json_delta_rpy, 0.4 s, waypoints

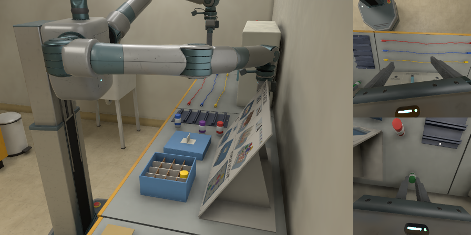R 763 -36 64, 0 0 -100, 18 98 0, 23. L 560 448 242, 0 0 -100, 0 100 0, 128. Base. Camera 520 -1123 539, -8 91 -40, 100 8 -1

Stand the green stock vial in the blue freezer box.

{"right": {"position": {"x": 0.4, "y": 0.5, "z": 14.8}, "rotation": {"roll": 0.4, "pitch": 0.0, "yaw": 0.0}, "grip": 0.13}, "left": {"position": {"x": 0.2, "y": 0.1, "z": -0.1}}, "base": {"forward": 0.0, "left": -0.1, "turn_left": 0.0}}
